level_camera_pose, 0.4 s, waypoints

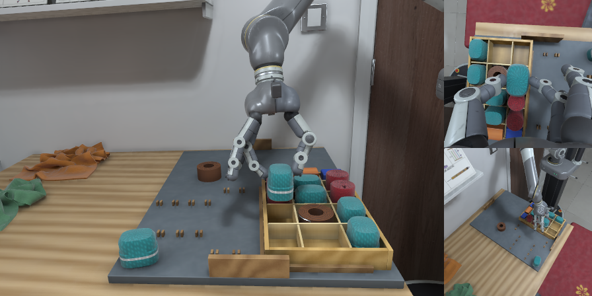R 101 260 639, 4 91 -41, -100 7 6, 44, tips 0 -35 175, 30 94 176, 0 32 177, -30 103 174. Camera 423, -2 31 95, 100 6 0
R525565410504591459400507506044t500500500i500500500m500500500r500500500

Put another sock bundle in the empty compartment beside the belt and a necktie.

R526578410504591459400507506029t500514496m500480494r500505496
